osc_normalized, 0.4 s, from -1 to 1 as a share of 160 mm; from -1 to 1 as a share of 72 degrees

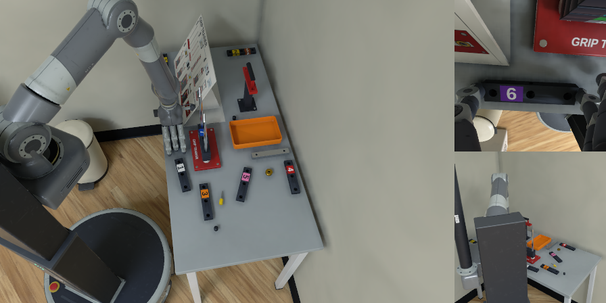R 528 -130 762, 0 0 -100, -82 -57 0, 143, tips 0 -84 177, 30 107 171, 0 82 179, -30 107 170. Base. Camera -211 -670 1981, 51 20 -84, 40 -92 3

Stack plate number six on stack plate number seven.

[0.001, -0.003, 0.100, 0.000, 0.000, 0.000, -0.68, 0.000, 0.000, 0.000, 0.000, -0.043, 0.026, 0.000, 0.000, 0.000, 0.000, -0.052, 0.026, 0.000, 0.000, 0.000]
